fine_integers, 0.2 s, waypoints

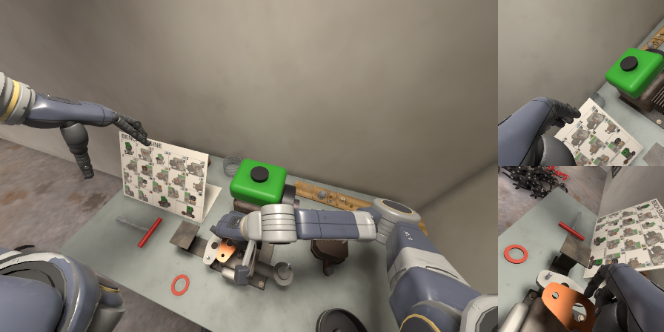R 279 75 155, -1 1 -100, 37 93 0, 28, tips 16 17 107, 16 77 108, 6 44 65, -10 41 58, -22 41 52. L 341 298 436, 0 0 -100, -87 49 0, 96, tips 15 12 123, 21 -106 124, 4 -106 125, -13 -107 122, -28 -104 102. Base. Head 5 47. Camera 112 8 674, 68 5 -73, 8 -100 0
27854,7507,15513,-5840,-30714,-104,2844,1643,1722,10712,1613,7690,10797,620,4442,6455,-1034,4145,5757,-2163,4099,5204,34103,29801,43639,15777,-27132,22,9600,1505,1200,12308,2111,-10566,12423,401,-10620,12530,-1254,-10690,12154,-2815,-10437,10222,0,0,0,806,8207

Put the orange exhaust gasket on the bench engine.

27417,11900,14861,-4500,-30989,-240,1306,1701,2199,10623,1697,7111,10659,620,4444,6446,-1052,4164,5738,-2128,4099,5194,34085,29835,43636,15775,-27129,38,9600,1501,1197,12309,2112,-10565,12424,401,-10619,12530,-1257,-10691,12154,-2817,-10436,10223,-10,11,-1,804,8209
